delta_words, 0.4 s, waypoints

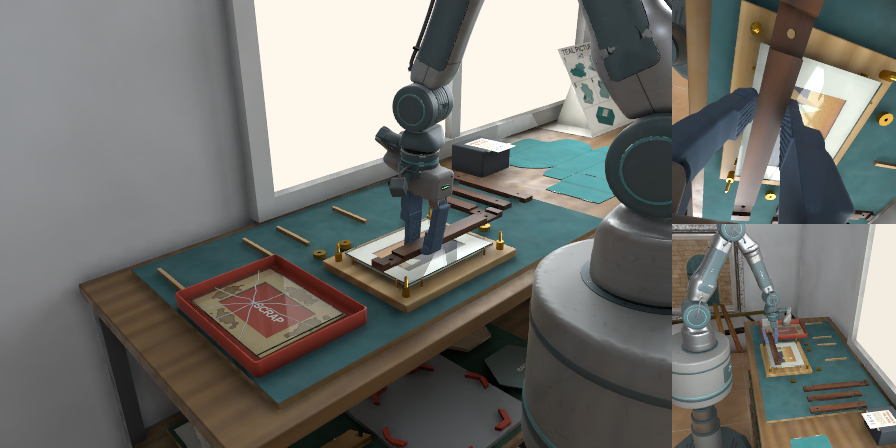R 114 462 955, -5 100 7, -62 -8 78, 29. Base. Camera 557, -2 40 91, 100 6 0

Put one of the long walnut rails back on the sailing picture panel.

R right 18 down 7 near 20 tipaway 0 close 6 B500500500
